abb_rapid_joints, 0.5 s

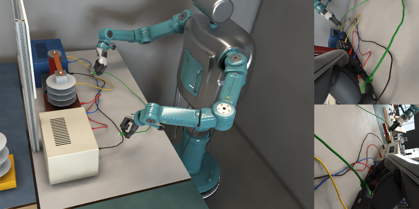R joints 45 41 -26 88 77 -70 -80, 576 -257 115, 48 -1 -88, 2 100 0, 2, tips 17 34 106, 18 58 108, 6 45 63. L joints 76 53 -78 85 102 -47 -81, 585 249 117, 48 4 -88, 2 100 5, 2, tips 18 -34 107, 19 -57 108, 6 -45 64. Torso joints 305. Base. Camera 999 1283 1158, -38 -70 -61, -91 39 13
T_ROB_R: MoveAbsJ [44.6,40.5,-26.4,87.8,77.2,-70.0,-80.3], vmax, fine, tool0;
T_ROB_R: g_MoveTo 2.3;
T_ROB_R: Set_thumb [17.3,34.0,106.3];
T_ROB_R: Set_index [18.4,57.5,107.8];
T_ROB_R: Set_middle [6.4,45.1,62.8];
T_ROB_L: MoveAbsJ [75.9,53.1,-77.6,85.2,101.6,-46.7,-80.7], vmax, fine, tool0;
T_ROB_L: g_MoveTo 2.1;
T_ROB_L: Set_thumb [18.0,-33.7,106.6];
T_ROB_L: Set_index [18.5,-56.8,108.0];
T_ROB_L: Set_middle [6.5,-44.6,64.2];
Set_torso [305.0];
Set_base [0.0,0.0,0.0];

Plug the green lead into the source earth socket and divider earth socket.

T_ROB_R: MoveAbsJ [44.2,41.0,-26.0,88.3,77.6,-70.0,-80.3], vmax, fine, tool0;
T_ROB_R: g_MoveTo 0.0;
T_ROB_R: Set_thumb [18.2,40.5,103.1];
T_ROB_R: Set_index [19.9,50.1,103.5];
T_ROB_R: Set_middle [6.4,45.1,62.7];
T_ROB_L: MoveAbsJ [76.1,53.3,-77.8,86.1,100.9,-46.5,-79.7], vmax, fine, tool0;
T_ROB_L: g_MoveTo 0.0;
T_ROB_L: Set_thumb [18.0,-36.4,105.3];
T_ROB_L: Set_index [19.0,-52.5,105.3];
T_ROB_L: Set_middle [6.5,-44.7,64.1];
Set_base [52.0,52.7,0.1];
